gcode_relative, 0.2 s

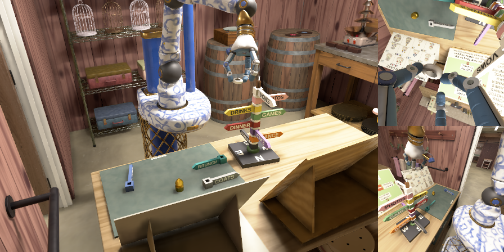R 510 121 382, 44 -26 -86, 41 91 -7, 44, tips 0 -43 147, 4 4 144, -36 20 147. Base. Camera 1335 -412 731, -82 32 -48, 38 92 -4

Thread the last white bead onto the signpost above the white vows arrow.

G91 G1 X-17.3 Y45.3 Z4.1 A0.0 B0.0 C0.0 S40.5
